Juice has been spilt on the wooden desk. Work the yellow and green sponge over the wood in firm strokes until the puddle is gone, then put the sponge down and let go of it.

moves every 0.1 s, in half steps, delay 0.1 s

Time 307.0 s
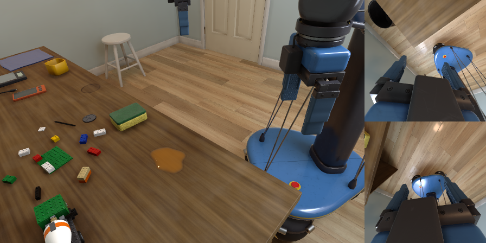C536 R499558459500600500501500600094e570517490 L550564340500600500501500600094e604529393

hold
L486500509500498502500
L465502524500492504500
L444504537498488506500
L427506548498484508500
L417506555499482510500
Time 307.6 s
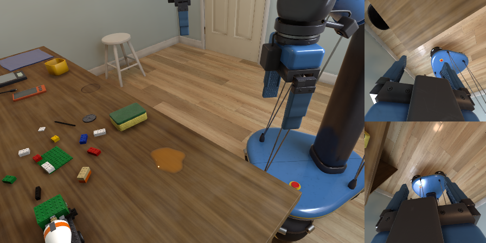C536 R499558459500600500500500600094e570517490 L538565347496600499492501600094e602529394

L415504555499482510500
L417504555501482510500
L415506555501482512500
L415506555499484512500
L417504553499484510500
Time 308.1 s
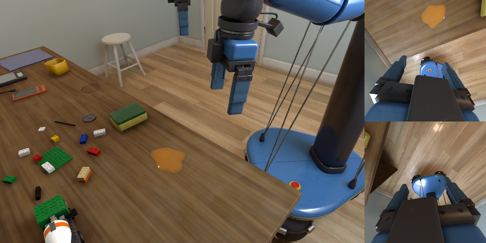C536 R499558459500600500500500600094e570517490 L514567363487599496476501597094e594528394

L417504555499482510500
L415506555501482510500
L415506553501482510500
L417504553499482512500
L417504555499482512500
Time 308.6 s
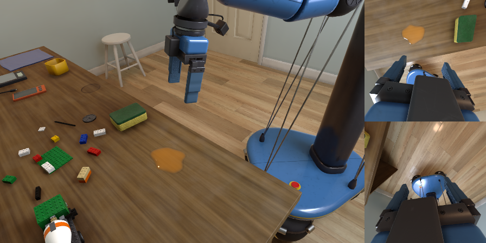C536 R499558459500600500500500600094e570517490 L493568376480598493461499592094e584525395

L417504555499482510500
L417504553499482510500
L417504553499484510500
L423504551501484510500
L430504544501486510500
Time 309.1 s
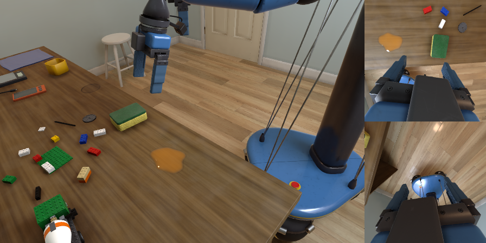C536 R499558459500600500500500600094e570517490 L468570393472595487445495583094e565517401

L444502535498488508500
L459500526498492506500
L475500515500496504500
hold
hold
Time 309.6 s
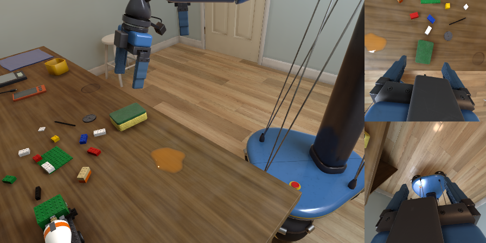C536 R499558459500600500500500600094e570517490 L459571399469594484439493579094e557511404

hold
hold
L500500500
R500510502e500512500 L500510500e500512500
R500528500e500530500 L500528500e500528500
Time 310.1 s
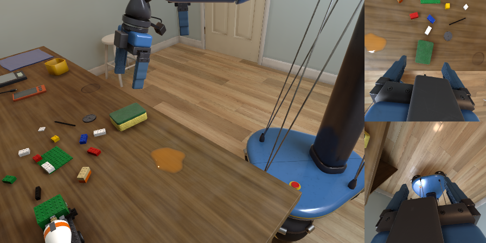C536 R499559459500600500500500600094e570518490 L459571399469594484440493579094e557512404

R502542500e500540500 L500542500e500540500
R500544500e500542500 L500542500e500540500
R500538500e500540500 L500536500e500540500
R500524500e498532500 L500526500e500532500
hold
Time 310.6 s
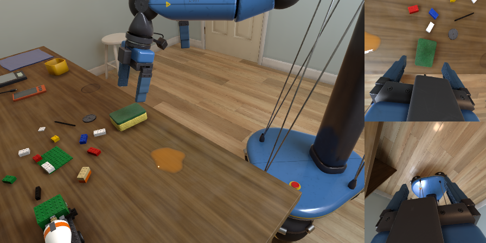C536 R499569459500600500500500600094e570529490 L459582399469594484440493579094e557523404

hold
hold
hold
hold
L496518500494500502500
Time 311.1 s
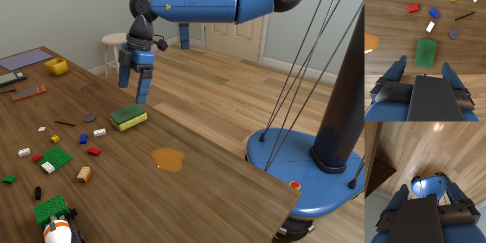C536 R499569459500600500500500600094e570529490 L459582399469594484440493579094e557523404

L492536500488498507500
L486546497488498507500
L481550491492500504500
L481548487496500504500
L485542489498500502478
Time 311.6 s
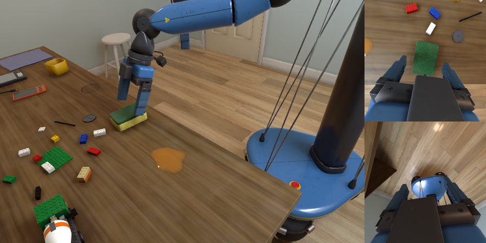C536 R499569459500600500500500600094e570529490 L454594397465591477439497579094e552519405

L490530493
L492518494
L498510498
L500502500
hold
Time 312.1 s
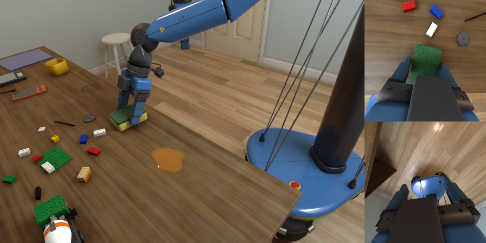C536 R499569459500600500500500600094e570529490 L453600396465590476439497579072e547514405

L500498500500500500466
hold
hold
hold
hold
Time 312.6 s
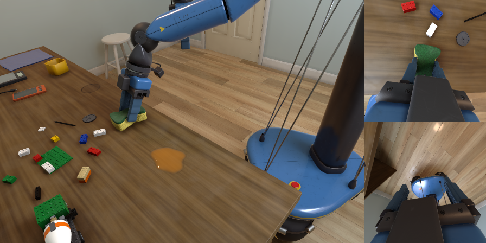C536 R499569459500600500500500600094e570529490 L453599396464590476439497579041e547514405

hold
L511484487
R500500500 L524466471
L545464447
L562472428
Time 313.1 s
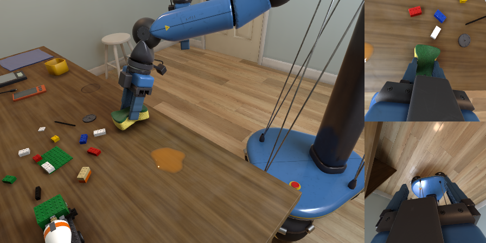C536 R499569459500600500500500600094e570529490 L458594389465590476439497579040e557523402

L569484420
L569490416
L569496416500500500500
L567500418
L567500420
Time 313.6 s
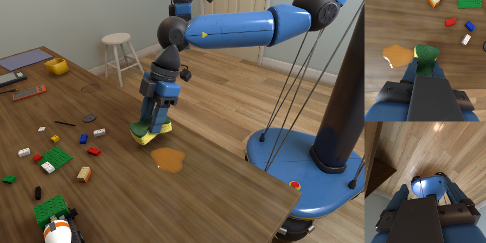C536 R499569459500600500501500600094e570529490 L477591367464591477439496579040e577534395

L569502420
L569506418
L566512422
L553520439
L536526458
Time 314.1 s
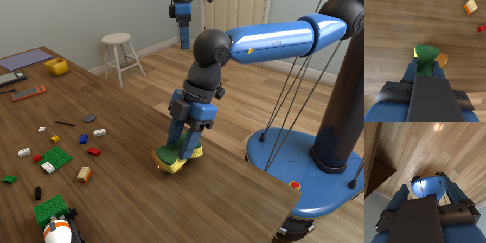C536 R499569459500600500500500600094e570529490 L493593347464591477439496579040e587538392

L519516477
hold
L500500500
hold
L500502500
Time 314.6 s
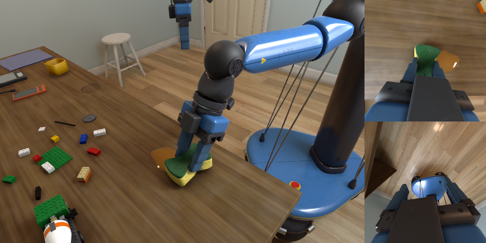C536 R499569459500600500500500600094e570529490 L497597343465591477439497579040e590538391

L500516500
L498528504
L485522519
L472512538
L459510554
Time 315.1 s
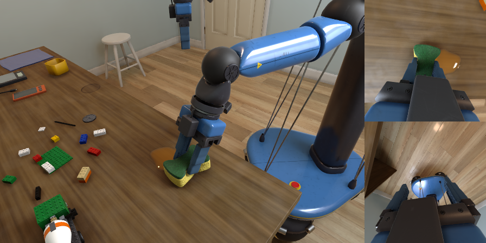C536 R500569459500600500500500600094e570529490 L494600347464590476439497579041e588538391

R498502500 L450508567
L446508571
L448508571
L451506559
L458506540
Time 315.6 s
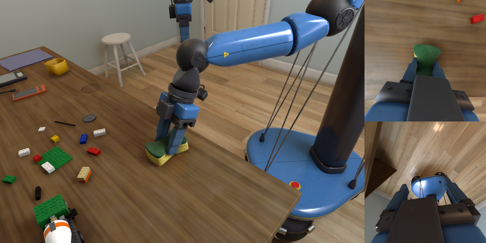C536 R499569459500600500501500600094e570529490 L481600364465590475439498579041e579535394

L482506505
L510506469
L533506444
L548506431
R500498498 L556506429
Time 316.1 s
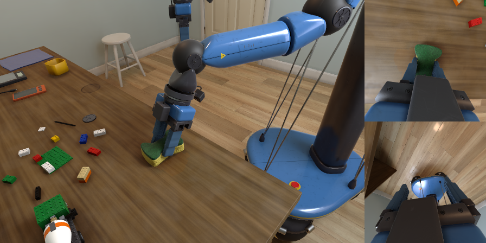C536 R499569459500600500501500600094e570529490 L483600356464590477440496580041e581536392

L556506427
L546506433
L529506450
L499506484
L471506518
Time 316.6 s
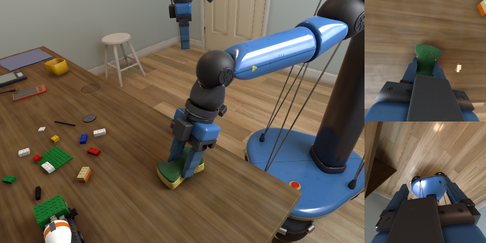C536 R499569459500600500500500600094e570529490 L492600343464590477440496580041e585537389

R500502498 L455506545
L448506563
L448506569
R498500500 L448506569
L456506563
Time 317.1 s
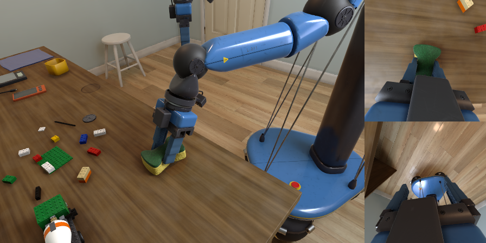C536 R499569459500600500501500600094e570529490 L479600357464590476439497579041e576533391

L465506550
L480504529
R498500500 L493506512
hold
hold
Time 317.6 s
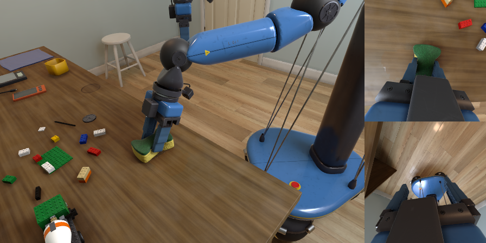C536 R499569459500600500501500600094e570529490 L474600364464590476439497579041e572532393

L495484510
L487464521
L470458540
L459464558
L454478571
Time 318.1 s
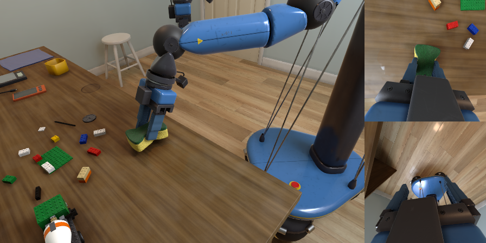C536 R499569459500600500501500600094e570529490 L468593373464590477439497579040e568530396

R502500502 L450490575
L450500575
R500500500 L450508573
L460520562
L471528546
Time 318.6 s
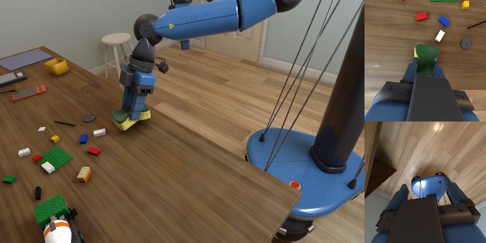C536 R499569459500600500500500600094e570529490 L455594392465590476439497579040e553520403

L484530527
L493524510
L500514502
hold
hold
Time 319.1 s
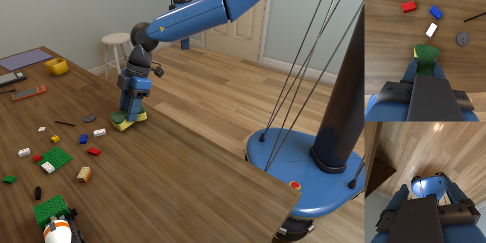C536 R499569459500600500500500600094e570529490 L453599396464590476439497579040e547514405

hold
L500502500500500500531
L502502500
hold
hold
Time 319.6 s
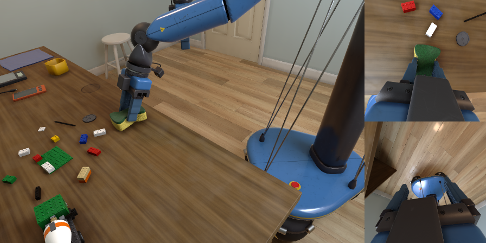C536 R499569459500600500500500600094e570529490 L453599396464590476439497579050e547514405

hold
hold
hold
hold
L504488502500500500523
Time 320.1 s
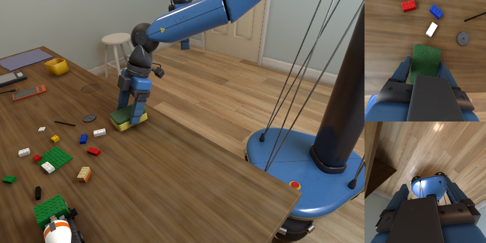C536 R499569459500600500501500600094e570529490 L453599396464590477439497579071e547514405

L512470507
L521448511
L531430512
L537420512
L539420508
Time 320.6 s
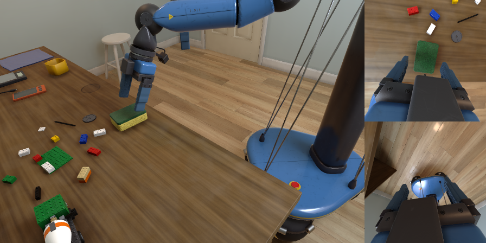C536 R499569459500600500500500600094e570529490 L459584398464590477439496579094e560525405

L532430504
L524446503
L516466501
hold
hold
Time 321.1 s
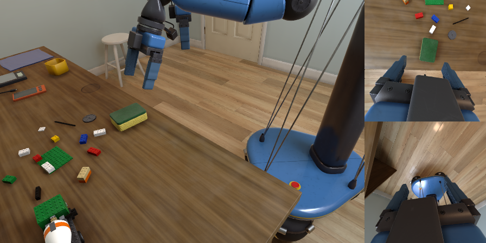C536 R499569459500600500500500600094e570529490 L465572399464590477439496579094e565529405

hold
hold
hold
hold
hold
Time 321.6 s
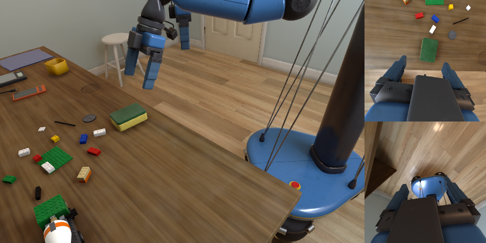C536 R499569459500600500500500600094e570529490 L465572399464590477439497579094e565529405

hold
hold
hold
hold
hold
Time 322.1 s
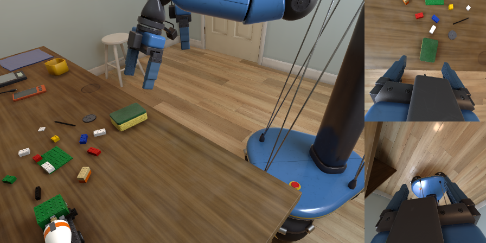C536 R499569459500600500500500600094e570529490 L465572399464590477439497579094e565529405

hold
hold
hold
hold
hold
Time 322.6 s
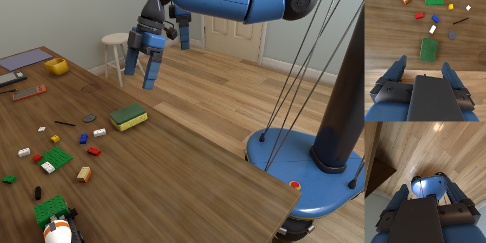C536 R499569459500600500500500600094e570529490 L465572399464590477439497579094e565529405

done
